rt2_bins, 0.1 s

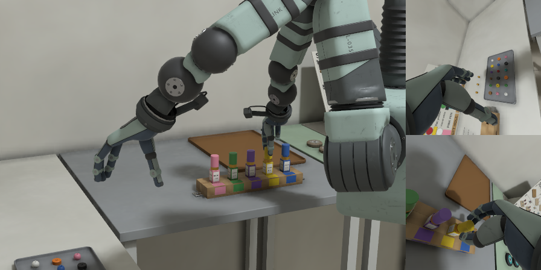R 403 -411 899, 0 1 -100, 42 -91 -1, 27, tips 12 19 105, 20 59 105, 6 59 105, -9 34 55. L 433 289 1053, 0 0 -100, -100 0 0, 81, tips 13 10 103, 18 -89 104, 3 -89 105, -11 -90 102. Base. Camera -79 1223 1444, 36 -89 -29, -92 -38 0

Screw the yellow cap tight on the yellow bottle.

0 128 128 128 128 127 164 170 128 128 128 128 128 128 128 128 128 128 128 128 128 128 128 128 128 128 0 128 128 128 128 128 128 128 128 128 128 128 128 128 128 128
